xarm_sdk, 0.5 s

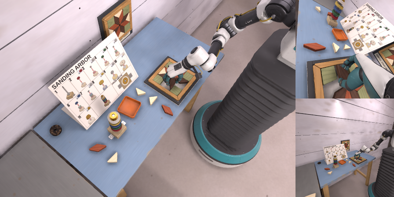R 355 -407 55, 0 -1 -100, 77 -63 0, 32, tips 15 23 124, 24 70 125, 7 70 125, -10 41 60, -21 40 54. Base. Camera 940 -83 1051, -37 -31 -88, -68 73 3
arm.set_servo_cartesian([354.8, -407.5, 55.4, 179.7, 0.2, 50.7])
arm.set_gripper_position(282)
arm.move_thumb(15.4, 23.3, 123.8)
arm.move_index(23.8, 70.3, 125.2)
arm.move_middle(6.8, 70.0, 124.8)
arm.move_ring(-9.8, 40.9, 59.7)
arm.move_little(-21.4, 40.2, 54.2)
base.move(0.0, 0.0, 0.0)

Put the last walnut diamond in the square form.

arm.set_servo_cartesian([355.1, -409.7, 47.0, 179.7, 0.1, 50.2])
arm.set_gripper_position(151)
arm.move_thumb(15.4, 27.1, 123.1)
arm.move_index(23.7, 69.1, 124.2)
arm.move_middle(6.6, 67.5, 124.1)
arm.move_ring(-9.9, 41.1, 59.3)
arm.move_little(-21.0, 39.7, 54.6)
